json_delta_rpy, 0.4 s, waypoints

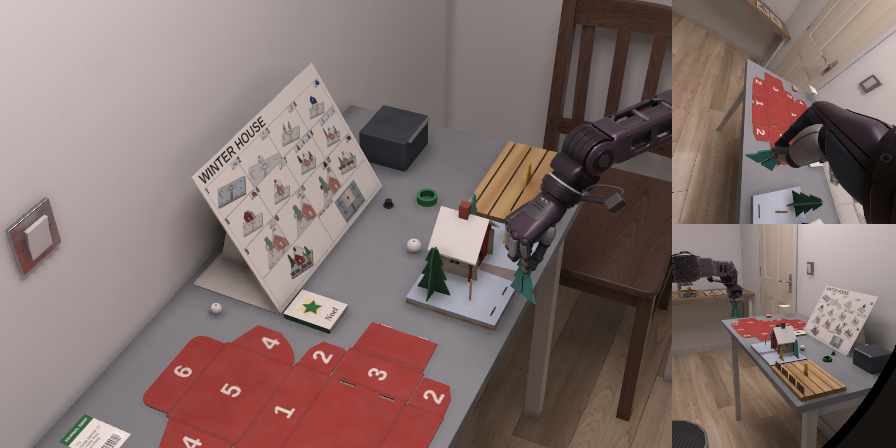R 427 108 219, 1 8 -100, 10 99 8, 0, tips 13 32 105, 14 44 106, 5 37 59, -8 35 52, -18 33 47. Base. Camera -350 976 1242, 65 -43 -63, -59 -81 -5

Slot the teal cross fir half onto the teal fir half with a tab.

{"arm": {"position": {"x": 0.5, "y": -0.1, "z": -0.3}, "rotation": {"roll": 0.0, "pitch": -0.1, "yaw": 0.0}, "thumb": {"thumb_x": 0.6, "thumb_y": 4.4, "thumb_z": -1.0}, "index": {"index_x": -0.4, "index_y": -0.2, "index_z": -1.1}, "middle": {"middle_x": 0.0, "middle_y": 0.0, "middle_z": -0.1}, "ring": {"ring_x": -0.1, "ring_y": -0.3, "ring_z": 0.3}, "little": {"little_x": -0.1, "little_y": 0.0, "little_z": 0.4}}, "base": {"forward": 62.2, "left": -4.9, "turn_left": 0.1}}
